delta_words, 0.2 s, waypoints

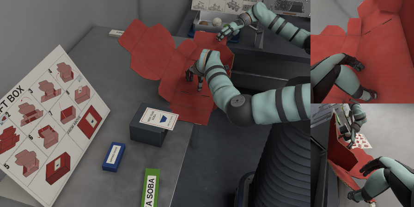R 305 682 1202, -58 81 -6, -64 -50 -58, 51, tips 14 7 105, 18 71 106, 4 70 105. L 154 742 949, 0 100 1, 40 1 -92, 59, tips 12 -3 104, 17 -72 105, 3 -76 105. Base. Camera 1556, -1 67 75, 100 1 0

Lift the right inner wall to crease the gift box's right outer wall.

R left 6 up 28 near 17 tipaway 1 ccw 8 tipright 5 close 1t499501500i500500500m500500500 L left 1 down 11 near 1 tipnear 1 open 2t501500500i500496500m500499500 B500500500
